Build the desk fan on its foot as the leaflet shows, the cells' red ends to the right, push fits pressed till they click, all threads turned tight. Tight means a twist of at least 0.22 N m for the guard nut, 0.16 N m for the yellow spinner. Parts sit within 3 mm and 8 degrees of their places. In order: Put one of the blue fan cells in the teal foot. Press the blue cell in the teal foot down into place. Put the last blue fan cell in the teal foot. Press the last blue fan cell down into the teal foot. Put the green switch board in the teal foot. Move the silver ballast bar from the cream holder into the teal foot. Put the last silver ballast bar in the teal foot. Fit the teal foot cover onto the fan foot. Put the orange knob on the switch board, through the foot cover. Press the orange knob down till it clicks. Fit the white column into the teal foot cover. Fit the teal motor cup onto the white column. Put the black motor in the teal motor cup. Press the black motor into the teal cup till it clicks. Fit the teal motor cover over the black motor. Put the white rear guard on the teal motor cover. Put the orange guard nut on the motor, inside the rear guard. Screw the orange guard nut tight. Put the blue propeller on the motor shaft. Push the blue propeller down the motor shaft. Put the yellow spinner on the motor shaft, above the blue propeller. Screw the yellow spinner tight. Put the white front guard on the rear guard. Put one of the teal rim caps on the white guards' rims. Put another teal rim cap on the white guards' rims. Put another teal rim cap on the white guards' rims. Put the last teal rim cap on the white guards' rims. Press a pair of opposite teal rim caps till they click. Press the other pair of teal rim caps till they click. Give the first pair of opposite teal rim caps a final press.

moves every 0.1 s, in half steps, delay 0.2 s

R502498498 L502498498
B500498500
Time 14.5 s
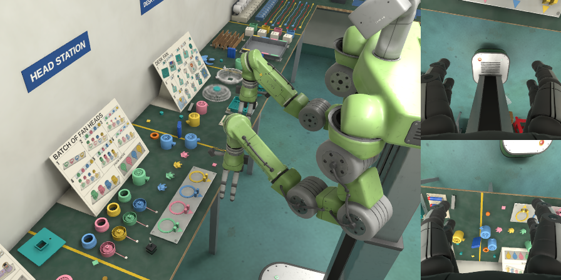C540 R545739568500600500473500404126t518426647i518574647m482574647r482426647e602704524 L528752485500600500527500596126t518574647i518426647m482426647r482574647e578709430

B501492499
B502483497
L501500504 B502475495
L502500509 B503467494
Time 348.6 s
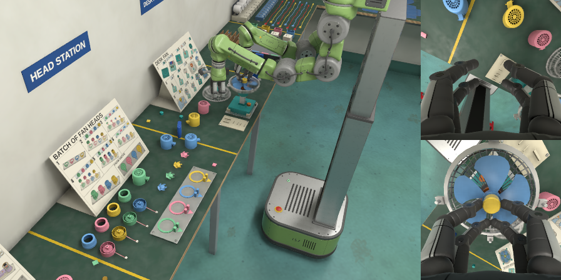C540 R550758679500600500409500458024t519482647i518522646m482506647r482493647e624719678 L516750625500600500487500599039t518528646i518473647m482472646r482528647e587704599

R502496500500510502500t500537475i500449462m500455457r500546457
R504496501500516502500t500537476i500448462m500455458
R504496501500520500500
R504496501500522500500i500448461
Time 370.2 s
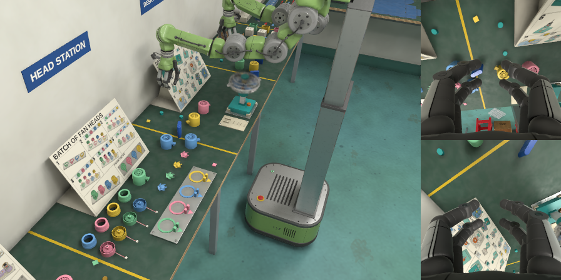C540 R530742753500600499563500423032t519474647i518522646m482522647r482478647e599688717 L458746639500600501552500586030t518523646i518477647m482477647r482523646e533688621

R501494586502442500500
R502494590502444500500e471486555 Le496496501
R503494595502444502500
R503494598502444502500
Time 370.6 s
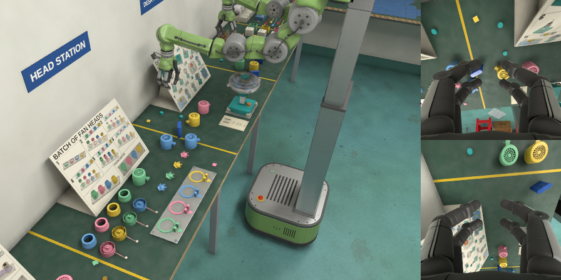C540 R529741774500600499593500462030t519476647i518523647m482523647r482477647e593683727 L458746639500600501552500586030t518523646i518477647m482477647r482523646e534688621

R502492592502452500500
R503494578502460500500
R502494560502470502500
R500496541502482502500
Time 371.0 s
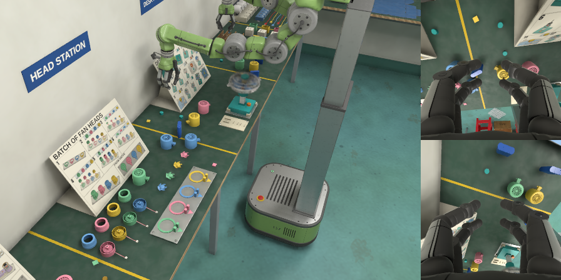C540 R530740795500600499600500500030t519476647i518523647m482523647r482477647e587677741 L458746639500600500552500586030t518523646i518477647m482477647r482523646e534688621

R500496520502492500500
hold
R500498498
Re498540498
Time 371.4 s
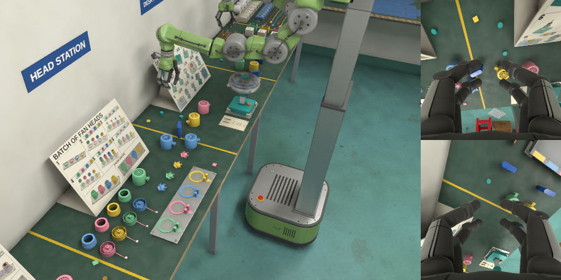C540 R529740803500600499599500512030t519476647i518523647m482523647r482477647e584672748 L458746639500600500552500586030t518523646i518477647m482477647r482523646e534688621

R503498496 L502498498
hold
hold
hold
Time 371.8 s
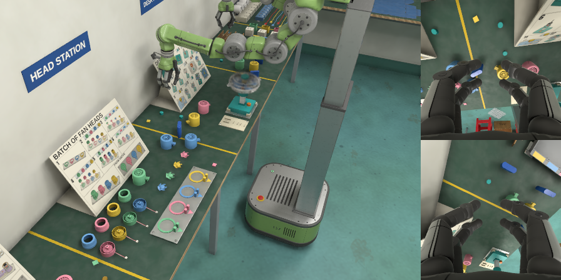C540 R529740803500600500599500512030t519476647i518523647m482523647r482477647e584673748 L458746639500600500552500586030t518523646i518477647m482477647r482523646e534688621

hold
hold
R503498495 L504498499
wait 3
R503500496 L502500498
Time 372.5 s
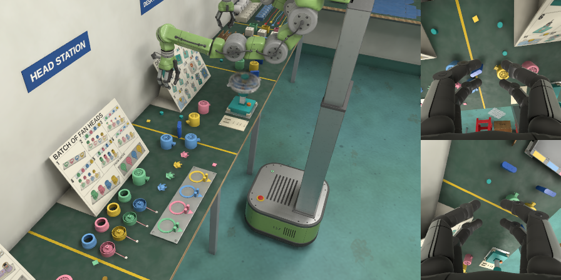C540 R529740803500600500599500512030t519476647i518523647m482523647r482477647e585673748 L458746639500600500552500586030t518523646i518477647m482477647r482523646e534688621

R503508496e496510501 L502508498e493506503
R502520498e496522501 L502520498e493520503
R502532498e498534502 L502534498e493532503
R502540498e498540502 L502542498e495538503
R503550496e498544502 L502550498e495542503
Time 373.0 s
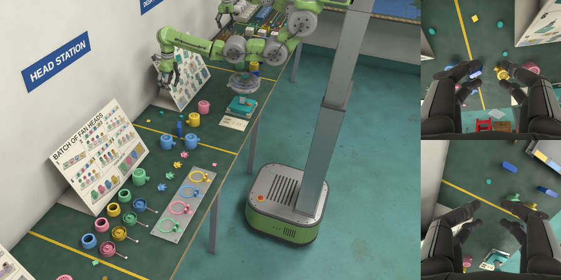C540 R529744803500600500599500512030t519476647i518523647m482523647r482477647e585676748 L458749639500600500552500586030t518523646i518477647m482477647r482523646e534690622

R503548496e498544502 L502548498e495544503
R503544496e496544501 L502544498500500500500e495542503
R502540498e496542501 L502542498e495542503
R502542498e496542501 L504542499e496544501
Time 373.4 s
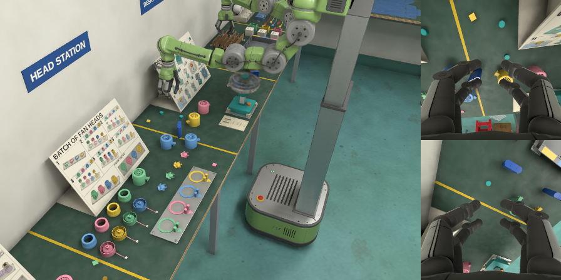C540 R529754803500600500599500512030t519476647i518523647m482523647r482477647e585686748 L458760640500600500552500586030t518523646i518477647m482477647r482523646e534700622

R502542498e498542502 L504542499e496542501
R503540496e498542502 L502542498e496540501
R503538496e498540502 L502540498e496540501
R502538498e498538502 L502538498e496540501
